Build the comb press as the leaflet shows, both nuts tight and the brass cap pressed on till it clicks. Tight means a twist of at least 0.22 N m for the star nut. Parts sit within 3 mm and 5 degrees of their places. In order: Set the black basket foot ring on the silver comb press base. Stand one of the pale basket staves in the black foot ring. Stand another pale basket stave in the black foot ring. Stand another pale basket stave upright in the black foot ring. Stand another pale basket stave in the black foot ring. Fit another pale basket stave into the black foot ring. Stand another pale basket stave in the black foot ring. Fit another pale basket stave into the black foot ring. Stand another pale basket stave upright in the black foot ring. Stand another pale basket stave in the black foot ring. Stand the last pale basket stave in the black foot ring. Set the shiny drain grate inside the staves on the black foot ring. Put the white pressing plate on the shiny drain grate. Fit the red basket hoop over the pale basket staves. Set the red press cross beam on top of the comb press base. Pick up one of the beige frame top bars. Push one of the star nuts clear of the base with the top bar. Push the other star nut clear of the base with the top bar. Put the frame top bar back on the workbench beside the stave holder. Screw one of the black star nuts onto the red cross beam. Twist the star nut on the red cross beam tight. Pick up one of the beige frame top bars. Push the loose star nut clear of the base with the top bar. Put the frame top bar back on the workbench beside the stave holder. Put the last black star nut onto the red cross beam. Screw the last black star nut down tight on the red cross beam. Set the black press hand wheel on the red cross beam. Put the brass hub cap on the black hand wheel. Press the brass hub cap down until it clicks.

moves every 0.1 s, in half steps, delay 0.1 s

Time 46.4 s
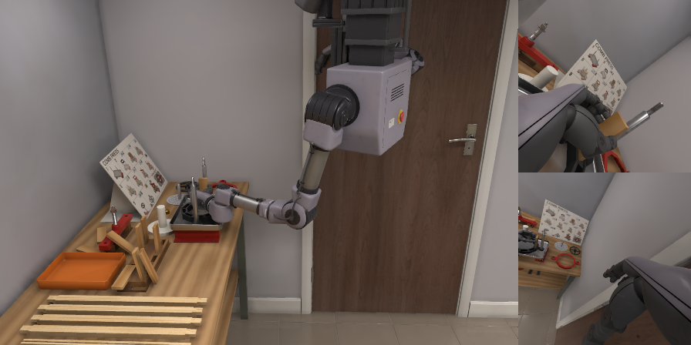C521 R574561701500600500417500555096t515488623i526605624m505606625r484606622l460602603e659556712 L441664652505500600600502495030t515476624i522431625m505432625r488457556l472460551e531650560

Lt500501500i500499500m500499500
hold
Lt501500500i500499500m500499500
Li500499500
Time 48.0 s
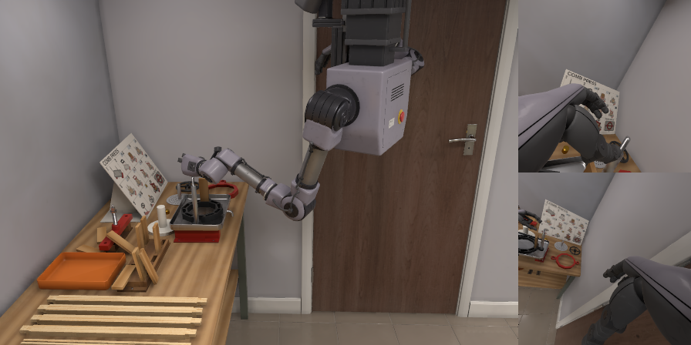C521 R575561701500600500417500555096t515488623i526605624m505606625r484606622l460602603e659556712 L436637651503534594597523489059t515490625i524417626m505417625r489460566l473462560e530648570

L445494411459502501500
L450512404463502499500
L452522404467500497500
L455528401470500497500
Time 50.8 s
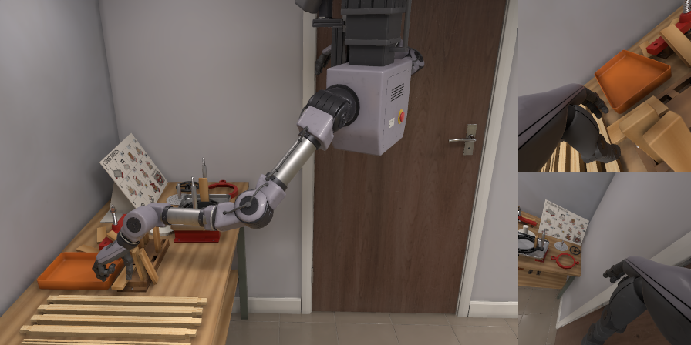C521 R574561701500600500417500555096t515488623i526605624m505606625r484606622l460602603e659556712 L390682524500600500600500490058t515490625i524417626m505417625r489460566l473462560e495626515

L500498500
L500500500t500498500i500502500m500503500
L500508500t500495500i500505500m500505500
L500518500m500505500
L502526501t500496500i500505500m500505500
L500530500t500496500i500505500m500505500
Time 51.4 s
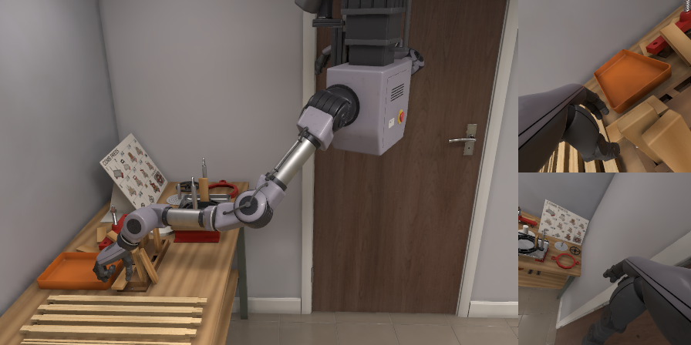C521 R574561701500600500417500555096t515488623i526605624m505606625r484606622l460602603e659556712 L390684524500600500600500490050t515486625i523421626m505421626r489460566l473462560e495626516

L500526500t500496500i499506500m500505500
L500520500t500496500i499506500m500505500
Lt500496500i499506500m500505500
L500502500t500496500i499506500m500505500
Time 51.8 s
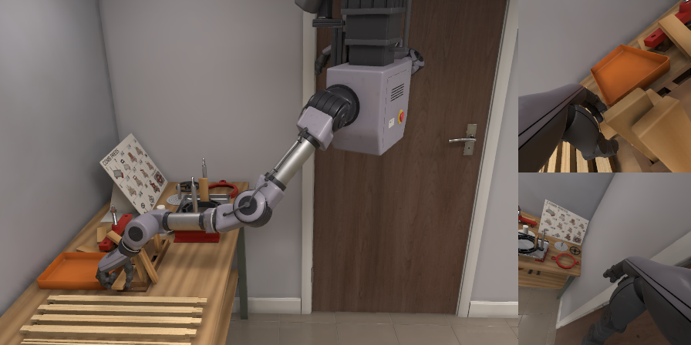C521 R574561701500600500417500555096t515488623i526605624m505606625r484606622l460602603e659556712 L390689524500600500600500490039t515482625i523427626m505427625r489460566l473462560e495627519

Lt500495500i499506500m500505500
L500500500t500500499i500502500m500506500
Lt500496499i500503499m500502499
Lt501483496i499508497m500506497r500500498l500500498
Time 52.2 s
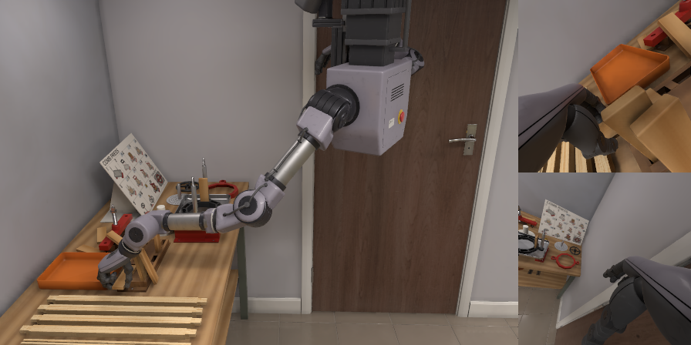C521 R574561701500600500417500555096t515488623i526605624m505606625r484606622l460602603e659556712 L390690524500600500600500490033t515480625i522432626m505432626r489460566l473462560e495627519

Lt502471492i499513496m500510495r500500497
L500496500t503467489i499516495m500514494l500500497
L500484500t503468490r500500497
L500472500t504469490r500500497l500500498
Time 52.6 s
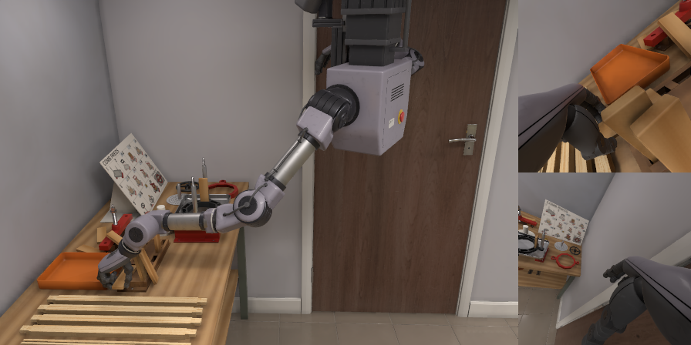C521 R574561701500600500417500555096t515488623i526605624m505606625r484606622l460602603e659556712 L390689524500600500600500490030t514478624i522433625m505433625r489460563l473462557e495627519

L500466500l500500498
L500470500r500500497l500500498
L500482500
Lr500499497l500499498
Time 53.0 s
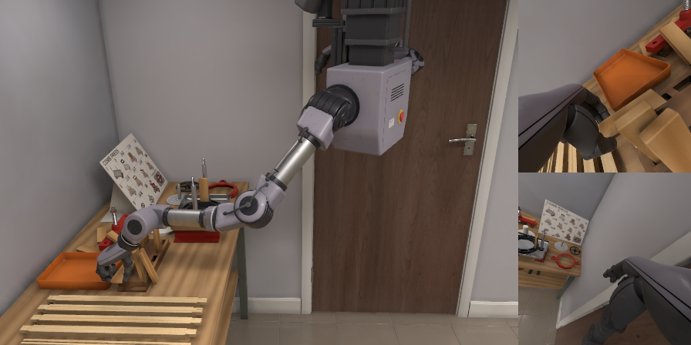C521 R574561701500600500417500555096t515488623i526605624m505606625r484606622l460602603e659556712 L390683524500600500600500490030t515478624i522433625m505433625r489460560l473462555e495626516

hold
hold
Lr500499499l500499498
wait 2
Lr500499499l500499499
hold
